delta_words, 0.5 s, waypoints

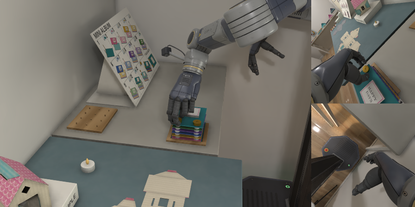R 463 523 1350, 62 76 -18, -76 64 9, 96, tips 15 -12 123, 21 106 124, 4 106 125, -13 107 122, -28 104 102. L 69 527 919, -1 100 -1, 45 2 89, 30, tips 15 -24 124, 23 -69 125, 6 -69 125, -10 -40 66, -21 -39 59. Base. Camera 1401, 0 46 89, 100 0 0

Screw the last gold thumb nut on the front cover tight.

R right 0 tipaway 0 L left 2 away 3 ccw 30t500500500r500500500l500500500 B500500500
